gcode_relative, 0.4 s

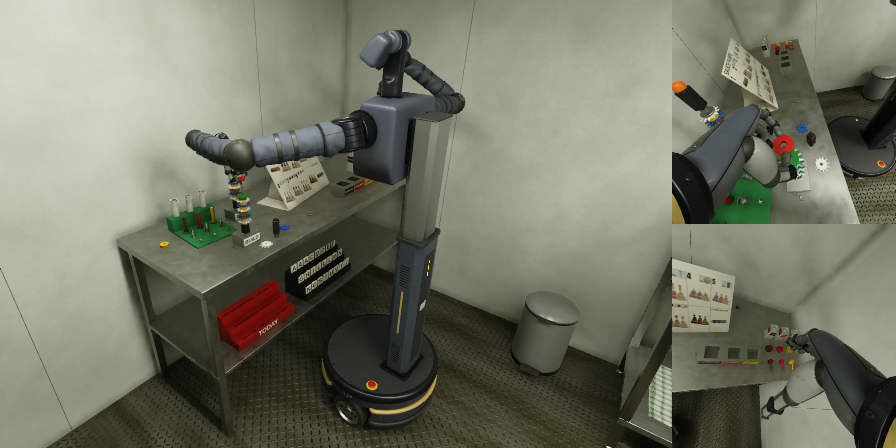R 330 -430 1281, 0 0 -100, 87 -50 0, 96, tips 15 -12 123, 21 106 124, 4 106 125, -13 107 122, -28 104 102. L 490 316 1066, -40 -11 -91, -26 97 0, 15, tips 17 -26 106, 17 -68 107, 6 -45 63, -10 -43 56, -22 -42 51. Base. Camera -647 1216 1613, 54 -71 -46, -79 -61 2

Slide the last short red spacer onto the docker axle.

T2 G91 G1 X-0.3 Y-0.1 Z-23.2 A0.0 B0.0 C0.0 S0.0
